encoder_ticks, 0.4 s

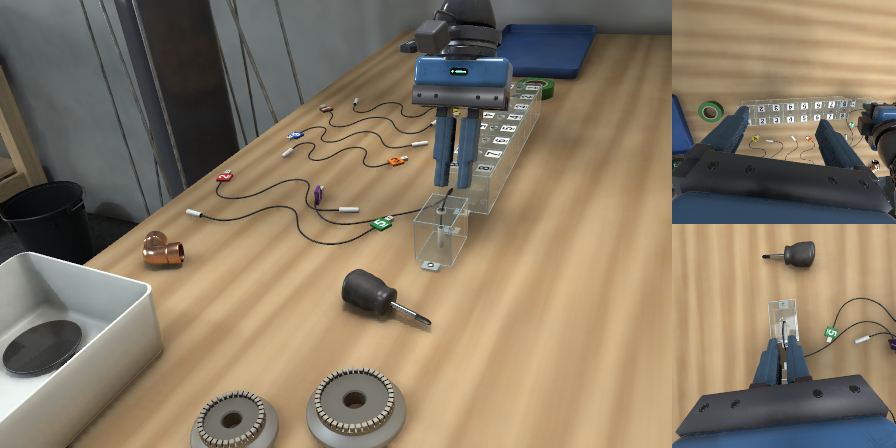R joints -28 35 40 -26 -77 -82, 592 -51 70, 19 -38 -91, -90 -44 0, 13. L joints 2 15 101 5 -109 -170, 540 210 215, 12 -8 -99, 17 -98 10, 94. Torso joints 807. Base. Camera 948 -501 369, -67 53 -52, 66 74 -10
1730,2441,2501,1754,1174,1119,13,2067,2222,3194,2108,807,117,94,807,0,0,2048

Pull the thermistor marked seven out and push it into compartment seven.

1732,2453,2462,1751,1200,1130,13,2068,2222,3193,2108,807,117,94,807,0,0,2048
